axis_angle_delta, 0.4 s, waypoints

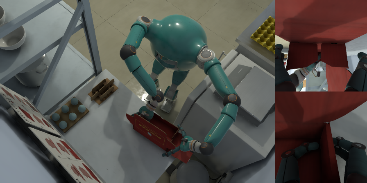R 652 81 11, 75 -12 -65, -9 -99 8, 15, tips 0 -14 128, 12 19 131, -12 17 131. L 621 295 43, 4 -74 -67, 100 0 6, 126, tips 0 99 128, 12 -98 132, -12 -100 130. Base. Camera 1053 287 1376, -40 -21 -89, -53 84 4

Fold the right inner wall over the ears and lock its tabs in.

right position: 0.1 -0.1 0.2; rotation: 0.25 -0.77 0.59 1.4; gripper: 1.5; thumb: 0.0 0.0 0.0; index: 0.0 -0.1 -0.1; middle: 0.0 0.0 0.0
left position: 0.1 3.4 3.1; rotation: 1.00 -0.06 0.00 7.2; thumb: 0.0 0.0 0.0; index: 0.0 -0.1 -0.1; middle: 0.0 0.1 0.0
base: 0.0 0.0 0.0
